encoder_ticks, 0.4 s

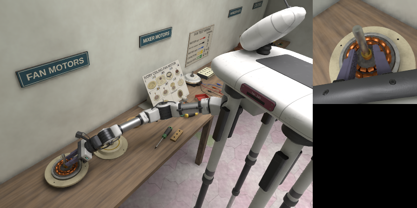R joints -46 70 -77 64 -147 42 41, 406 808 92, 13 84 -53, 99 -15 0, 31. Torso joints 647. Base. Camera -371 747 919, 73 -38 -57, -43 -90 5
1529,2844,1167,2782,373,2530,2513,31,647,0,0,2048

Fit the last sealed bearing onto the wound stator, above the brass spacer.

1595,2836,1166,2913,355,2600,2538,31,647,0,0,2048
